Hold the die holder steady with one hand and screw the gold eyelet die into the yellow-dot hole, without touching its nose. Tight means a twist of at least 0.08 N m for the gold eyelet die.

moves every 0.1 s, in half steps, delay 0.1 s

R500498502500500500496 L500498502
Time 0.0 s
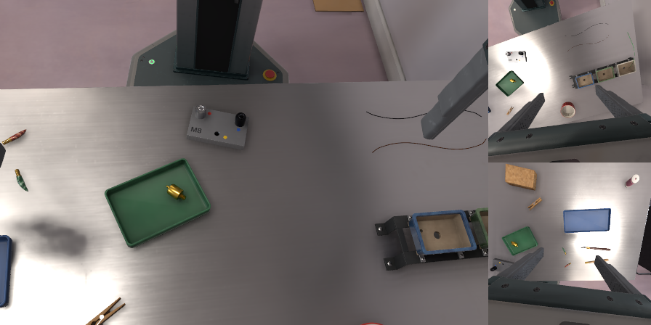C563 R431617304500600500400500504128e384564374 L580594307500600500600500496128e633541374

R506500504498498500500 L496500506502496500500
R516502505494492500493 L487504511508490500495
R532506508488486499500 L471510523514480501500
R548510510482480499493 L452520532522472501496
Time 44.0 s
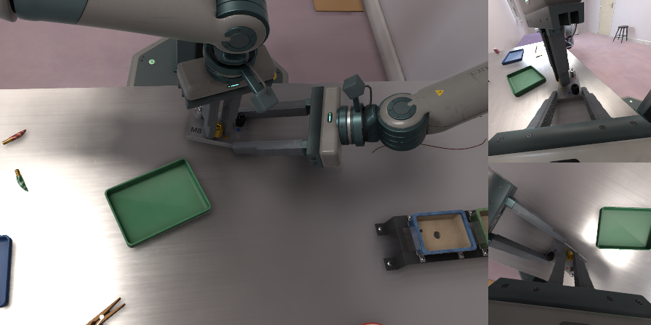C563 R512662343500600500404500472018e428581346 L521665346411544513515500599060e651600370

R496498502500636500500
R496498502500638500500e502484502
R496498502500638502500
R496498502500638502500
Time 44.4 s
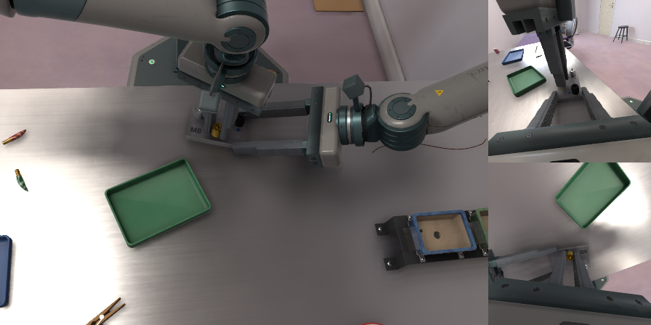C563 R512662343500600500415500552018e428579346 L521665346411544513515500599060e651600370

R496498502500636502500
R496498502498636500500
R494498502500636502500e504484502
R494498504500638502500
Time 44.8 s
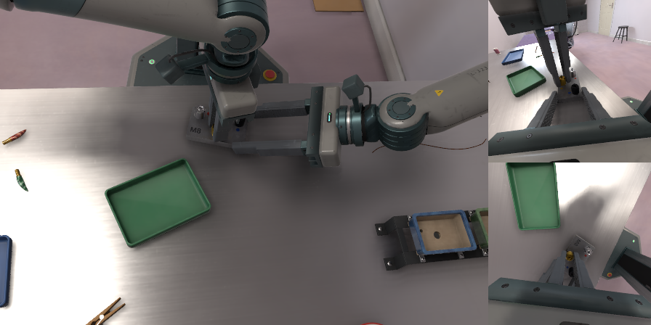C563 R512662343500600500481500598018e429576347 L521665346411543513515500599060e651600370

R494498504500638502500
R496498504500638502500e506482502
R496498504500636502500
R496498504500636502500
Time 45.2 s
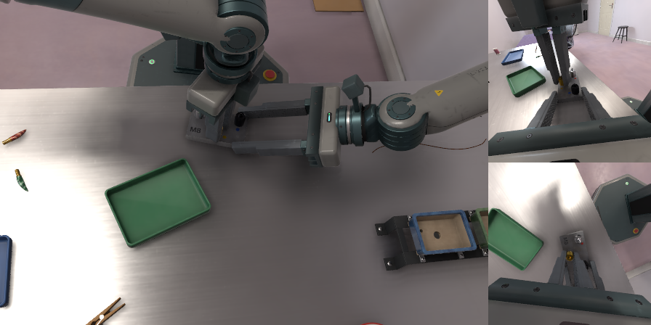C563 R512662343500600500552500586018e430573347 L521665346411543513515500599060e651601370

R496498506500636500500e508478504
R496498506500636500500
R498498506500636500500
R498498506500636500500
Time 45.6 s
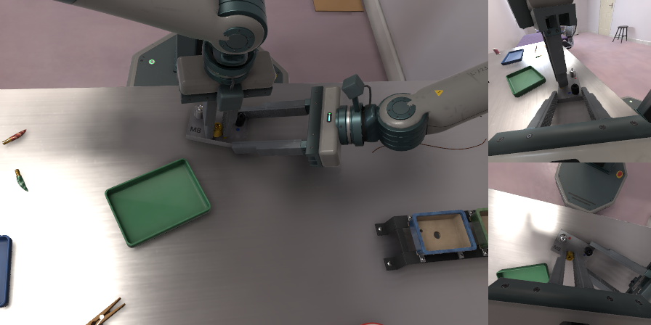C563 R512662343500600500600500509018e431569348 L521665346411544513515500599060e651601370

R498498506500638500500
R498498504500638500500e512476505
R498498504500636500500
R500498504500612500500
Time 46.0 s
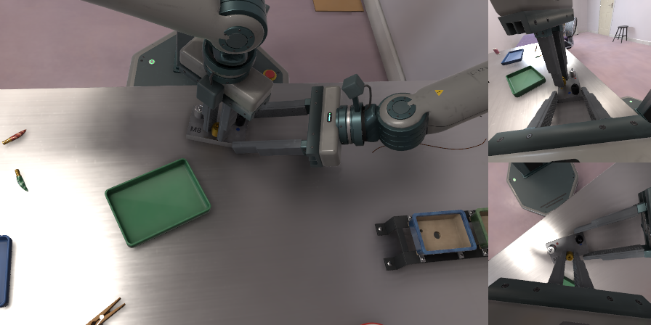C563 R512662343500600500573500432018e432565349 L521665346411544513515500599060e651600370

R500498504500568500500
hold
hold
hold
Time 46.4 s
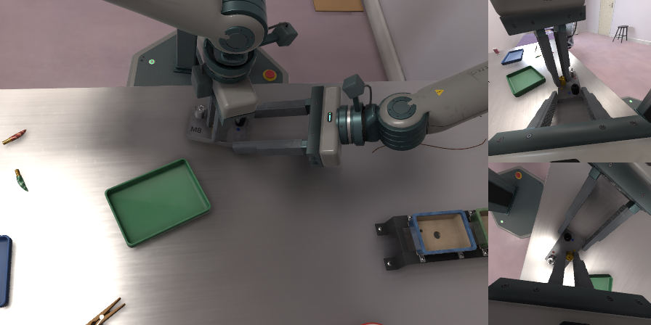C563 R512662343500600500531500405018e433562349 L521665346411544513515500599060e651600370

hold
R498498504500498500510
R498498504500498500509
R498498502
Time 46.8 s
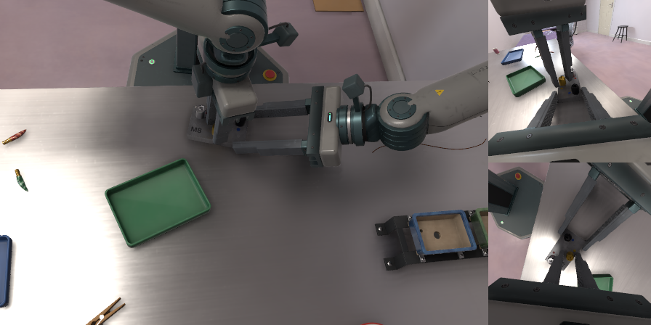C563 R512662343500600500531500405028e433562349 L521665346411544513515500599060e651600370

hold
R500500500500476500500
R498500502500432500500
R498498502500390500500
